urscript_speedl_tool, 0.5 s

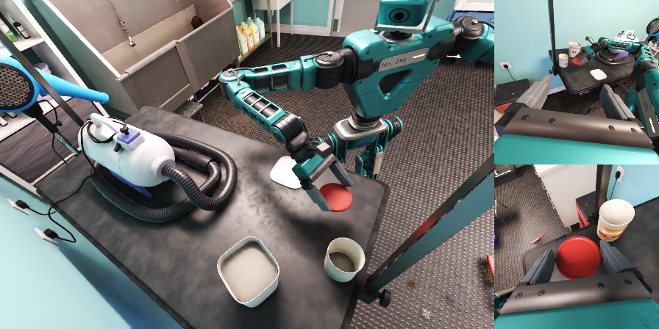R 151 518 313, 52 66 -55, -73 0 -69, 86. L 572 293 506, -84 33 -43, -45 4 89, 94. Camera 637, -12 76 64, 99 15 0

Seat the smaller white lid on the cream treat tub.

speedl(in_tool([0.088, 0.144, -0.027, -0.36, 0.01, 0.32]), a=5) # right
rq_move(43) # right
speedl(in_tool([0.000, 0.000, 0.000, 0.00, 0.00, 0.00]), a=5) # left
rq_move(0) # left
